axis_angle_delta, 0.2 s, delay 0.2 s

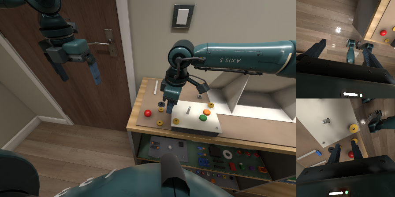R 423 -25 100, -1 0 -100, -97 23 1, 33. L 394 288 217, 0 0 -100, 0 -100 0, 110. Base. Camera 110 13 437, 71 12 -69, 16 -99 0

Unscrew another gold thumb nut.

right position: -2.3 -1.5 0.1; rotation: -0.01 0.00 -1.00 47.0
left position: 0.0 0.0 0.0
